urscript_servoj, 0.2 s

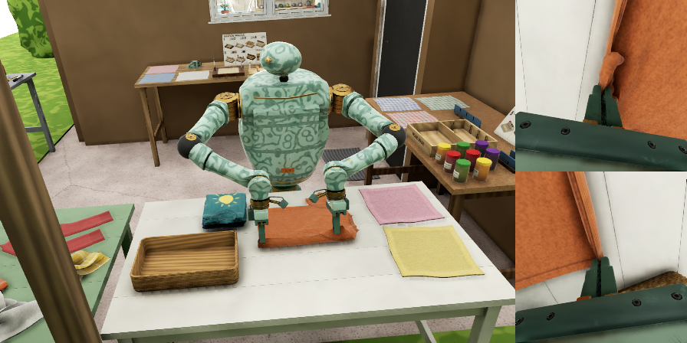R joints 91 32 -106 95 89 -78 4, 539 -146 842, 25 0 -97, 97 -2 25, 3. L joints 86 30 -97 96 89 -87 7, 534 124 852, 25 1 -97, -97 0 -25, 4. Torso joints 305. Base. Camera 1664 -195 1736, -88 4 -48, 7 100 -5
servoj([1.5941, 0.5502, -1.8502, 1.6646, 1.5518, -1.3590, 0.0783]) # right
rq_move(249) # right
servoj([1.4993, 0.5225, -1.6929, 1.6761, 1.5481, -1.5222, 0.1250]) # left
rq_move(247) # left
set_torso([0.305])
set_base([0.000, 0.000, 0.0000])

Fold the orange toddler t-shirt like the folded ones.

servoj([1.5830, 0.5944, -1.8813, 1.8174, 1.3589, -1.3629, 0.2521]) # right
rq_move(255) # right
servoj([1.4809, 0.5691, -1.7281, 1.8403, 1.3751, -1.5283, 0.2868]) # left
rq_move(255) # left
set_base([0.000, 0.000, 0.0005])
